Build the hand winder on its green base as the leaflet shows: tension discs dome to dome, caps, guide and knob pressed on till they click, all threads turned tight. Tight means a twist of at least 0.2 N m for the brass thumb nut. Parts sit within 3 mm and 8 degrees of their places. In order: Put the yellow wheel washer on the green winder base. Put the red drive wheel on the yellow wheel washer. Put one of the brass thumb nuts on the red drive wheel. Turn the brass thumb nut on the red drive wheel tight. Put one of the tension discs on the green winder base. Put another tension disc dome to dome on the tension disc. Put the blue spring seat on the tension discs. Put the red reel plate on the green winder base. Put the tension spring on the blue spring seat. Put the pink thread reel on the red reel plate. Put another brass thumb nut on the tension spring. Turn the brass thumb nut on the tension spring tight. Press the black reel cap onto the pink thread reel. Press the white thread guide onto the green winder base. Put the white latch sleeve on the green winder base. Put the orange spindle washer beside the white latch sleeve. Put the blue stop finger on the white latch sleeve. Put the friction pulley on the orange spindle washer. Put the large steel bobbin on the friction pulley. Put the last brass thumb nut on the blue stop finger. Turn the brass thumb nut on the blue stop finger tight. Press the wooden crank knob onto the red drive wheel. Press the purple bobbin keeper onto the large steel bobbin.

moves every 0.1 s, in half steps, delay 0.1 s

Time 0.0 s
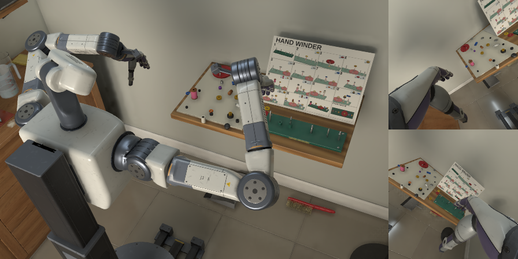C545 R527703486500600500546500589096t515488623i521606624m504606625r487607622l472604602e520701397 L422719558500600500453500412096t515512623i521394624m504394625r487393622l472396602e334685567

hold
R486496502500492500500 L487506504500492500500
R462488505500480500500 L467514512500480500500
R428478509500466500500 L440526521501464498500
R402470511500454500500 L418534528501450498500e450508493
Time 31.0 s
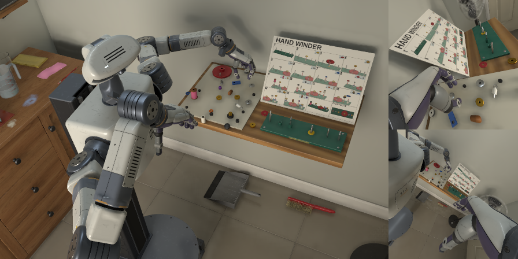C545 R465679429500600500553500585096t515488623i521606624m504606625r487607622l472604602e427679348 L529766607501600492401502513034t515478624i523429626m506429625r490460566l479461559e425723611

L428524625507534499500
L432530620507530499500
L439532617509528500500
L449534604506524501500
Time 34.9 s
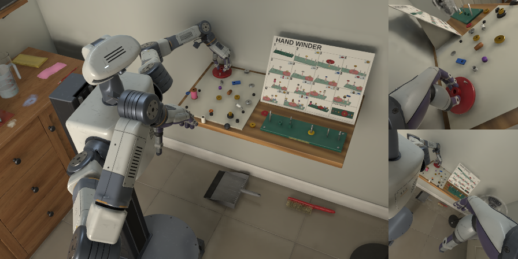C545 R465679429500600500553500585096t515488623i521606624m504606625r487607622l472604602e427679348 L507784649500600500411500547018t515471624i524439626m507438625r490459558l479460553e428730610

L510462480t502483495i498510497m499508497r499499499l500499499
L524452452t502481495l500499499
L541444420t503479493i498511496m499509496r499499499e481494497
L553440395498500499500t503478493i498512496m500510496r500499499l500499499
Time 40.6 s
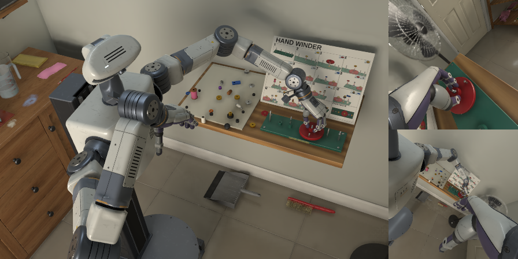C545 R465679429500600500553500585096t515488623i521606624m504606625r487607622l472604602e427679348 L594782531501600499425501566018t516471624i524438626m506437625r490457556l478458551e509705584

Lt500506500i500491500m500494500r500500501l500500501
Lt500507500i500491500m500493500r500501504l500502504
Lt499503500i500495500m500495500r500503505l500501503
Lr500502506l500501504
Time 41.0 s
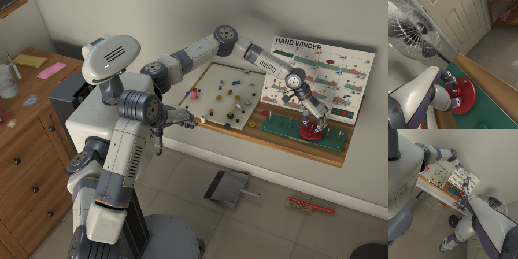C545 R465679429500600500553500585096t515488623i521606624m504606625r487607622l472604602e427679348 L594782531501600499425501566031t516477624i524430626m506432625r490458557l478458552e509705584

Lr500501503
Lt500499500r500500502l501502504
Li500501500r500500502
Ll501501503
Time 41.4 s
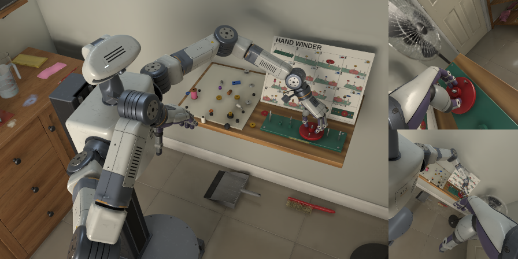C545 R465679429500600500553500585096t515488623i521606624m504606625r487607622l472604602e427679348 L594782531501600499425501566033t515477624i524429626m506429625r490460562l478460556e509705584

Lr500500502
Lr500500502
L500494500r500500502
L500486500
L500472500
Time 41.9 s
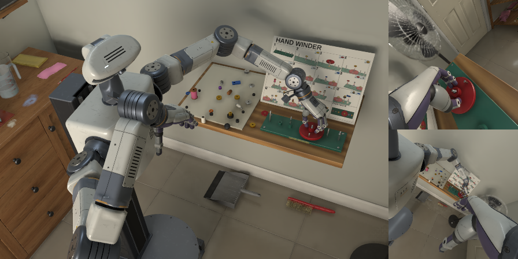C545 R465679429500600500553500585096t515488623i521606624m504606625r487607622l472604602e427679348 L594782531501600499425501566032t515477624i524430626m506429625r490460565l479461559e509705584

L500460500
L489456512500498500500
L475458528500494500500
L454468546500488500500
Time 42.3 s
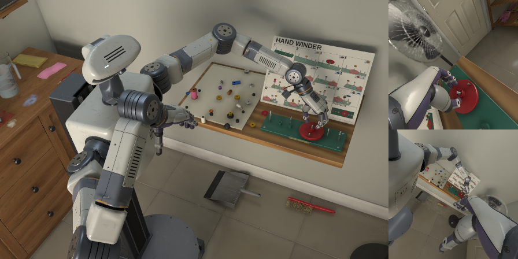C545 R465679429500600500553500585096t515488623i521606624m504606625r487607622l472604602e427679348 L593775532501600499424501565032t515477624i524430626m506429625r490460566l479461559e507703586

L441474560500484500500i500499500
L428482571502480501500t500501500
L418486577500478500500
L410494580499476502500
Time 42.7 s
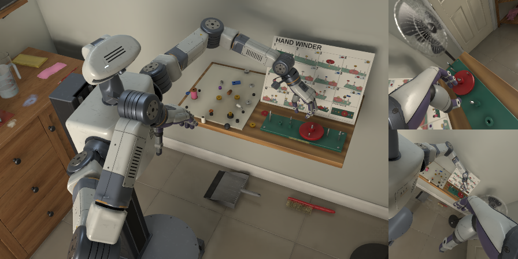C545 R465679429500600500553500585096t515488623i521606624m504606625r487607622l472604602e427679348 L583769543501600500418501557033t515477624i524429626m506429625r490460566l479461559e494702598

L404502584499474502500
L399508585501470503500e373544548
L393514587501468503500
L393518583499468502500
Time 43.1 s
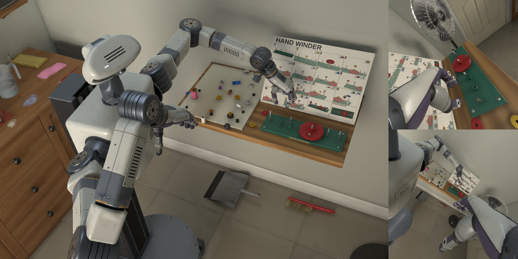C545 R465679429500600500553500585096t515488623i521606624m504606625r487607622l472604602e427679348 L564769560501600500409501541034t515478624i524429626m506429625r490460566l479461559e471708610

L394520585500470500500
L398522583500470500500e369532503
L404524579501470503500e377528494
L412528572501472503500e390522487
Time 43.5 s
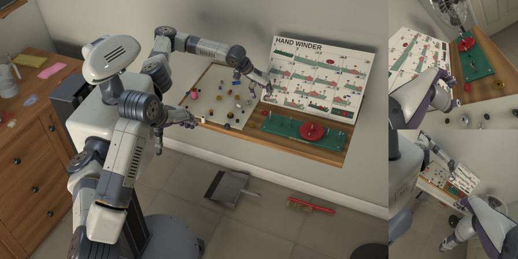C545 R465679429500600500553500585096t515488623i521606624m504606625r487607622l472604602e427679348 L543773576501600500402501521034t515478624i524429626m506429625r490460566l479461559e443716614

L421528568501474503500e403514483
L434530561500478500500e418510481
L447528552500482500500e435506483
L462526539500488500500e458508486
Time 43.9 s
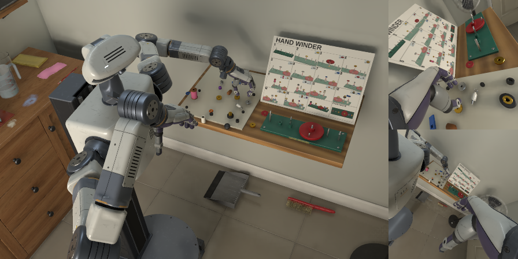C545 R465679429500600500553500585096t515488623i521606624m504606625r487607622l472604602e427679348 L527778590500600500400500503034t515478624i524429626m506429625r490460566l479461559e423720611

L478520527499492502500
L491512513
hold
hold
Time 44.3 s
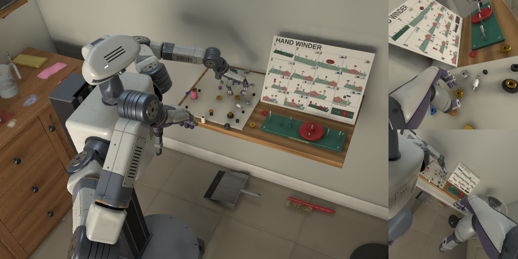C545 R465679429500600500553500585096t515488623i521606624m504606625r487607622l472604602e427679348 L522782596500600500400500497034t515478624i524429626m506429625r490460566l479461559e417721609

hold
L500500500
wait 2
L501510498502498501500
L503518499503498499500
L503522499
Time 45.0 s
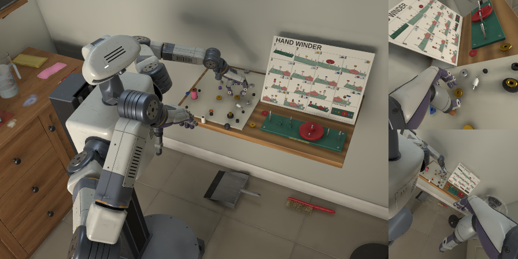C545 R465679429500600500553500585096t515488623i521606624m504606625r487607622l472604602e427679348 L522784596500600500400500496034t515478624i524429626m506429625r490460566l479461559e417721609

L500522500
L500516500
L500510500
hold
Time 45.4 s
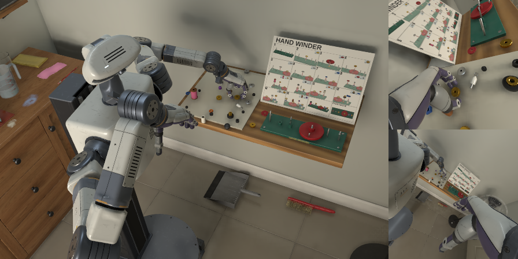C545 R465679429500600500553500585096t515488623i521606624m504606625r487607622l472604602e427679348 L522787596500600501400500496034t515478624i524429626m506429625r490460566l479461559e418722609

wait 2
Lt500495500i500507500m500505500
hold
Lt500495500i500507500m500505500
Lt500496500i500507499m500505500
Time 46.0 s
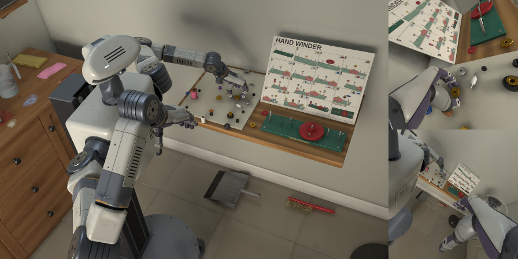C545 R465679429500600500553500585096t515488623i521606624m504606625r487607622l472604602e427679348 L522788596500600501400500496026t515475624i524434626m506433625r490460566l479461559e418722609

Lt500496500i500507500m500505500
Lt500501500i499502500m500505500
Lt500497499i499502499m500501499
Lt501491498i499504498m500503498r500500499l500500499
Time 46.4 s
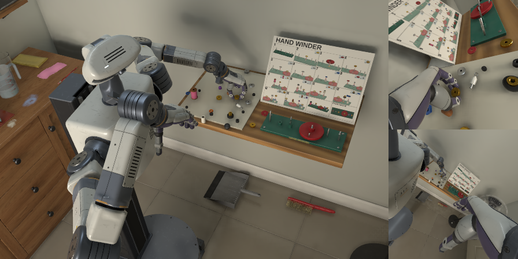C545 R465679429500600500553500585096t515488623i521606624m504606625r487607622l472604602e427679348 L522787596500600501400500496020t515473625i524439626m506437626r490460566l479461559e418722609

Lt501485496i499506498m500504498r500500497l501500497
Lt501488497i499505498
Li499506498r500500497
Lr500500497l501500498
